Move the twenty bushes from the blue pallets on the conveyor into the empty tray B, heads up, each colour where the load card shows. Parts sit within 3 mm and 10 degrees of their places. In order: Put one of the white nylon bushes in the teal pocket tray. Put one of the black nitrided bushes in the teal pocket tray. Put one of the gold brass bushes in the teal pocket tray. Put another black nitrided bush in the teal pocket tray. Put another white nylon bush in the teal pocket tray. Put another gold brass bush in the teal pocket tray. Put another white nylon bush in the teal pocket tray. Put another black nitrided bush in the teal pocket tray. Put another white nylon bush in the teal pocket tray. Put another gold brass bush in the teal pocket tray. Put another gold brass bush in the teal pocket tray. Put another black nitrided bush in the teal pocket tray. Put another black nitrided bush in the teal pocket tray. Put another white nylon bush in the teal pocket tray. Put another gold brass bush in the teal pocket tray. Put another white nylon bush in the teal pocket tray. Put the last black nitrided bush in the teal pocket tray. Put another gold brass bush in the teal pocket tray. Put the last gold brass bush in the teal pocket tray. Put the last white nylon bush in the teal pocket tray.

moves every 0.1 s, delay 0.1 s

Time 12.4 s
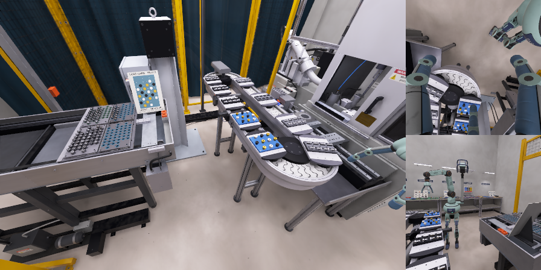C541 R628591308500600500400500503142t500418647i571541647m429541647e563512252

hold
B502501501
B508503504
B516506508
B525510512
B533513515
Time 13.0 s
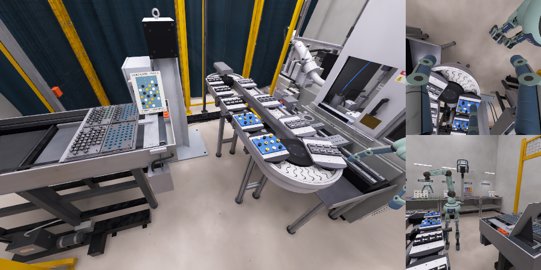C541 R628591308500600500400500503142t500418647i571541647m429541647e564512251

B539516518
B545519521
B551521524
B556523526
B559525528
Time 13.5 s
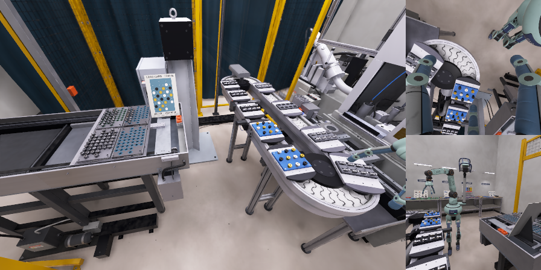C541 R628591308500600500400500503142t500418647i571541647m429541647e564512249

B561526529
B563526530
B563527531
B563527531
B563526530
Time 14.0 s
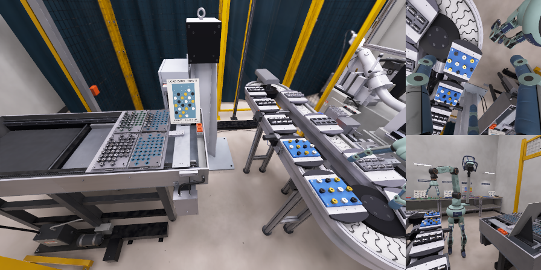C542 R628591308500600500400500503142t500418647i571541647m429541647e565512248

B560525528
B556524526
B552522525
B546519522
B541517520
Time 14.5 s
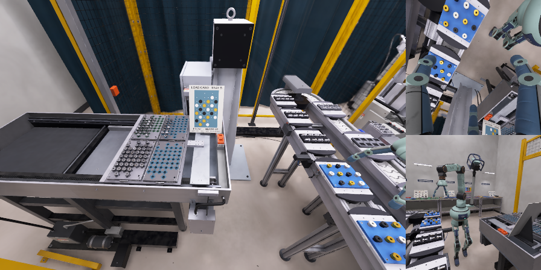C542 R628591307500600500400500503142t500418647i571541647m429541647e565512249

B533513516
B526510512
B519507509
B511504505
hold
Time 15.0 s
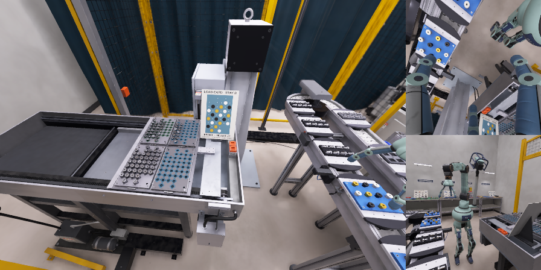C542 R628591307500600500400500503142t500418647i571541647m429541647e564512251

hold
B500500500
R500495501e500495500
R499488503e500487500
R500485502e501482499
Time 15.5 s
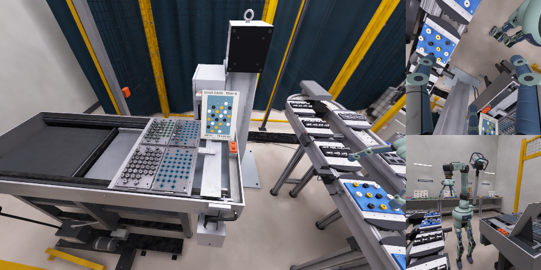C541 R628590308500600500400500503142t500418647i571541647m429541647e563512252

R501489500e501484500
R500496499e501492500
hold
R500501498
hold
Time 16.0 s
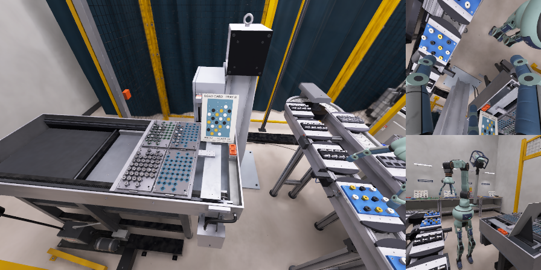C541 R628591308500600500400500503142t500418647i571541647m429541647e564511253

hold
hold
hold
hold
hold
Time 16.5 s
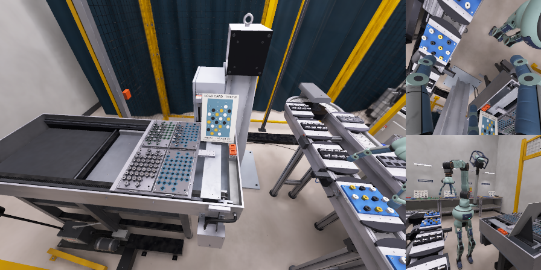C541 R628591308500600500400500503142t500418647i571541647m429541647e564511253

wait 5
R500499500t500505500i495497500m505497500
R500498499t500512500i490494500m510494500
R501497497500502500500t500511500i490494500m510494500
R503498496500503500500t500509499i491495499m509495499
R505499494500504500500t500506500i491495500m509495500
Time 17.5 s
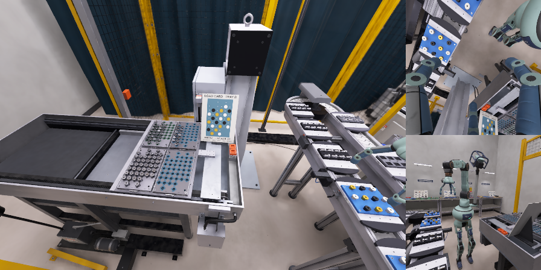C542 R628590307500600500400500504126t500429647i561535647m439535647e564511252

R506501492500506500500t500505500i490495500m510495500
R507503491500508500500t500506500i490494500m510494500
R507504490500509500500t500507500i490494500m510494500
R507506490500510500500t500508500i490494500m510494500
R507508490500511500500t500508500i490494500m510494500
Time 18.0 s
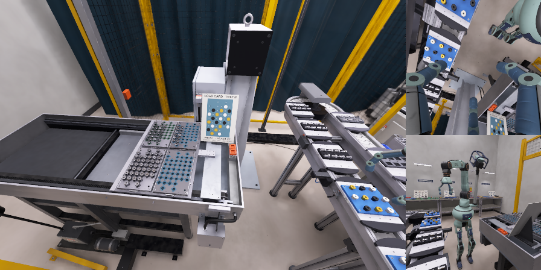C541 R632591303500600500401500516097t500439647i547527647m453527647e564511252

R507510490499512500500t500508500i490494500m510494500
R507510490499512500500t500509500i490494500m510494500
R507511491500512500500t500509500i489494500m511494500
R507512491500512500500t500511500i489494500m511494500
R506512491500511499500t500512500i489494500m511494500
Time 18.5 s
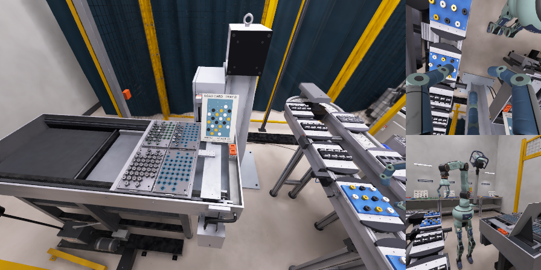C542 R635597298500600500407500538065t500452647i532518647m468518647e566511252

R506511491500511499500t500512500i495497500m505497500
R506511492500511500500t500512500i495497500m505497500
R506512492500511500500t500513500
R506513492500512500500t500503499i494496498m506496498
R505512492500512500500t500511495i483490492m517490492
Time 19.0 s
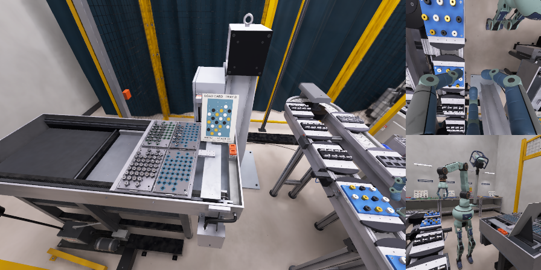C541 R639603293500600500418500557036t500472647i521512647m478512647e568512252

R505512493500511500500t500505499i494497498m506497498
R505513492499511500500t500512497i490494495m510494495
R506513492499511500500t500498503i509505504m491505504
R506512492500511499500
R505512493500511499500
